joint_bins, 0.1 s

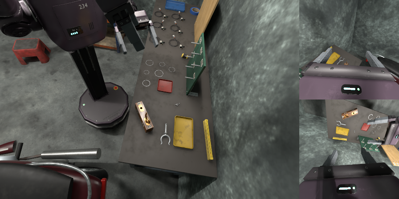R joints 152 -2 -132 50 -60 79 95, 551 20 621, 18 38 -91, -90 44 0, 76. L joints -17 134 62 144 -59 -18 -5, 464 101 480, 90 -22 -38, -23 -97 0, 110. Torso joints 760. Camera 797 -150 836, -34 36 -87, 60 80 9

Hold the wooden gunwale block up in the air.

128 127 127 126 126 129 126 176 128 128 129 128 128 129 128 255 126
